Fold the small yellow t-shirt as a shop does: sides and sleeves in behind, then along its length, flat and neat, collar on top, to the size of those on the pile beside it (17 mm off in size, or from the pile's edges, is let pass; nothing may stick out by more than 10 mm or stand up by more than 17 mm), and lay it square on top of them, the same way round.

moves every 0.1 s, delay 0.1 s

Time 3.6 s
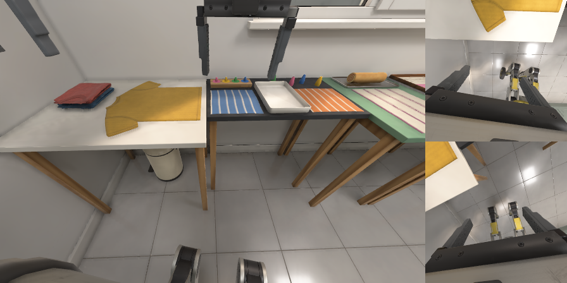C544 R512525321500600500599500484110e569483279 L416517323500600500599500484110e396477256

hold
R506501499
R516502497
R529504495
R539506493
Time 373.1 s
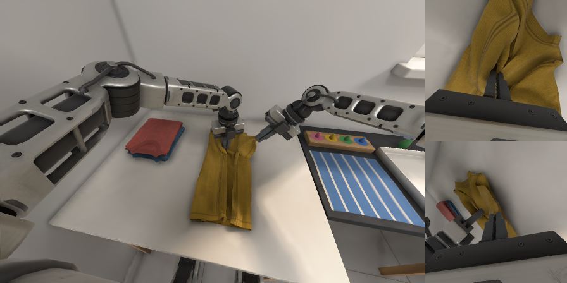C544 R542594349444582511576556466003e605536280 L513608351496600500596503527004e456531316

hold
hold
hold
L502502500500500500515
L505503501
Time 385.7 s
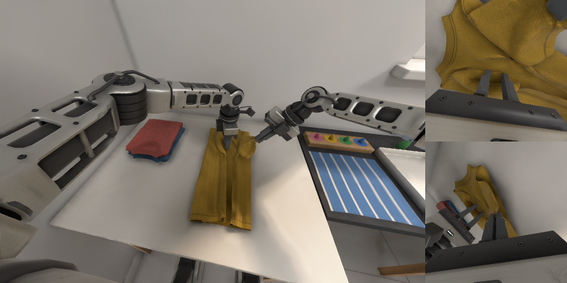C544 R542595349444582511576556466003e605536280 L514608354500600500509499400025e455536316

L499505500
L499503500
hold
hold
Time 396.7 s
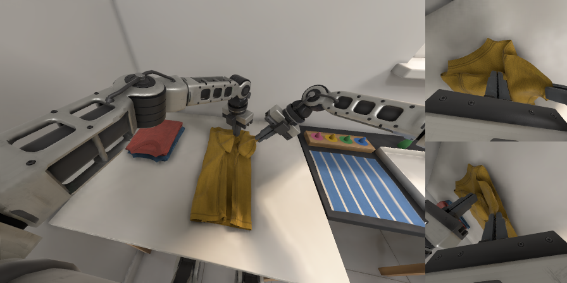C544 R542594349444582511576556466003e605536279 L526602365510599509570500429002e466535314

L500501501
hold
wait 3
L500501500
L501503500500499500500
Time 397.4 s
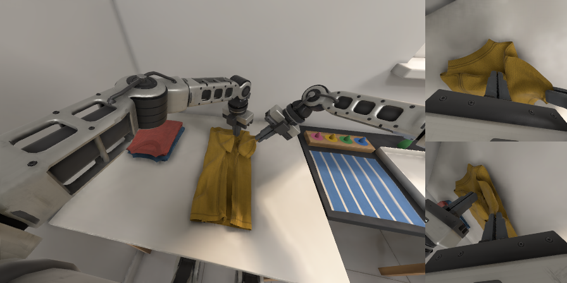C544 R542594349444582511576556466003e605536279 L526603366510599510571500429002e467535314

L501505500
L501506500499499501500
L501506500
L501506499
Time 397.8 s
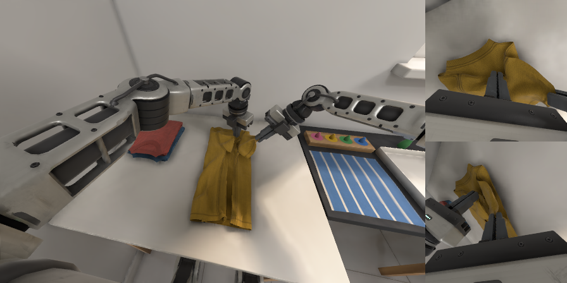C544 R542594349444582511576556466003e605536279 L526605366509599509572500430002e469537313

L500505500500499500500
L500504500
hold
hold
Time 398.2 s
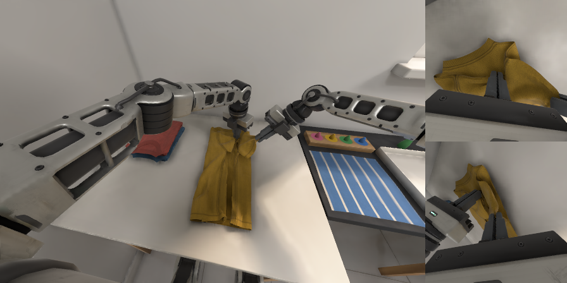C544 R542594349444582511576556466003e605536279 L526607365509599509572500431002e469538312

hold
hold
L500500500500500500518
hold
hold
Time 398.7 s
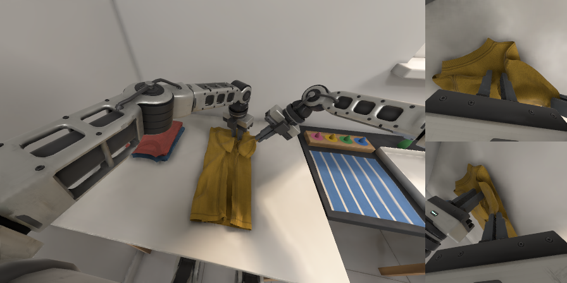C544 R542594349444582511576556466003e605536279 L526607365509599509572500431020e469538312

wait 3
L500498500
L500495500499500501500
L500491500
L501489500
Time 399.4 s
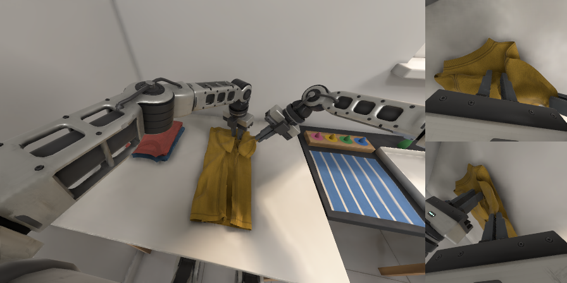C544 R542594349444582511576556466003e605536279 L526605365508599508572500431020e470537312

L500487500e500489502
L500487500
L500486500499500501500
L499486500
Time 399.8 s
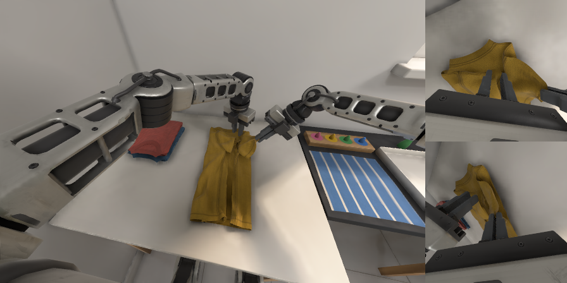C544 R542594349444582511576556466003e605536280 L526599365507599508572500431020e470533313

L497485498499499501500
L490483496499497501500
L483482492499497501500
L476482489499497501500
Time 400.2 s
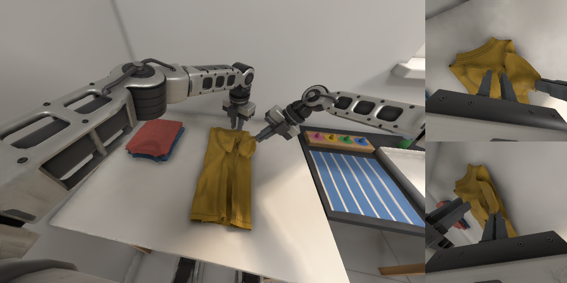C544 R542594349444582511576556466003e605536279 L522592364506600507574500433020e464528314

L471483486498497501500
L469485484498497501500e460482503
R499500500500500499500 L470488482498498501500e464483501
R498499501500500497500 L472492481498498502500
